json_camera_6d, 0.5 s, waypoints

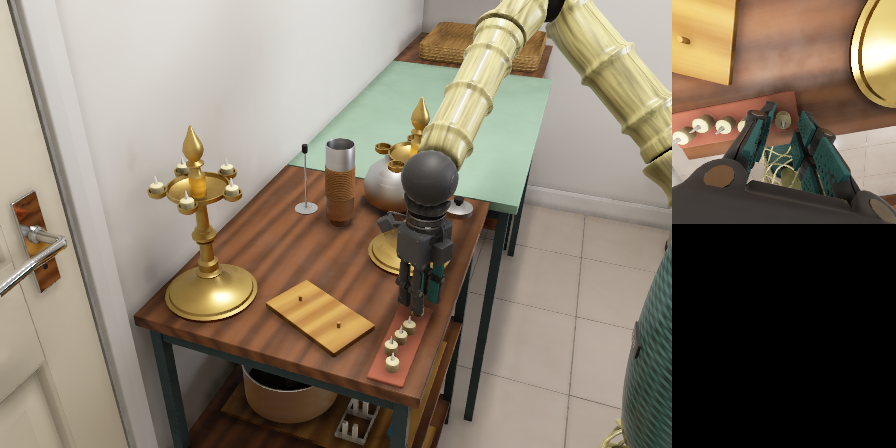R 146 123 1075, 1 84 54, 75 -36 55, 32. Camera 727, 0 -85 -53
{"arm": {"position": [0.146, 0.123, 1.075], "rotation": [-0.659, -0.401, 0.636, 0.752, -0.358, 0.554], "gripper": 0.032}}

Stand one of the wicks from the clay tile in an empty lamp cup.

{"arm": {"position": [0.146, 0.135, 1.082], "rotation": [-0.655, -0.406, 0.637, 0.756, -0.356, 0.550], "gripper": 0.032}}
